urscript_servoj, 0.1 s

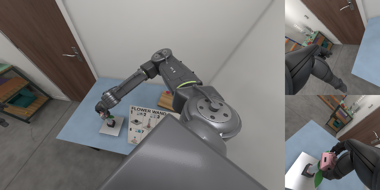R joints 82 41 -111 117 35 -53 73, 473 -81 209, -1 -1 -100, 90 43 -1, 49, tips 12 8 104, 21 71 105, 5 68 105, -8 33 49, -18 34 44. L joints 115 49 -110 105 73 -64 62, 574 197 425, 0 0 -100, -100 0 0, 81, tips 13 10 103, 18 -89 104, 3 -90 105, -11 -90 102, -24 -88 86. Torso joints 839. Base. Head -44 51. Camera 108 -54 742, 44 -44 -78, -70 -72 0
servoj([1.4391, 0.7230, -1.9339, 2.0431, 0.6137, -0.9329, 1.2693]) # right
rq_move(101) # right
set_thumb([0.012, 0.008, 0.104]) # right
set_index([0.021, 0.071, 0.105]) # right
set_middle([0.005, 0.068, 0.105]) # right
set_ring([-0.008, 0.033, 0.049]) # right
set_little([-0.018, 0.034, 0.044]) # right
servoj([1.9995, 0.8558, -1.9218, 1.8364, 1.2721, -1.1227, 1.0753]) # left
rq_move(0) # left
set_thumb([0.013, 0.010, 0.103]) # left
set_index([0.018, -0.089, 0.104]) # left
set_middle([0.003, -0.090, 0.105]) # left
set_ring([-0.011, -0.090, 0.102]) # left
set_little([-0.024, -0.088, 0.086]) # left
set_torso([0.839])
set_base([0.000, 0.000, 0.0000])
set_head([-0.7739, 0.8973])

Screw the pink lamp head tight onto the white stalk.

servoj([1.3713, 0.6338, -1.8631, 2.0561, 0.5506, -1.2939, 1.6594]) # right
rq_move(147) # right
set_thumb([0.014, 0.021, 0.103]) # right
set_index([0.019, 0.062, 0.105]) # right
set_middle([0.005, 0.062, 0.104]) # right
set_ring([-0.008, 0.034, 0.048]) # right
set_little([-0.018, 0.035, 0.043]) # right
servoj([2.0012, 0.8551, -1.9208, 1.8354, 1.2743, -1.1243, 1.0738]) # left
set_torso([0.837])
set_base([0.000, 0.000, 0.0002])
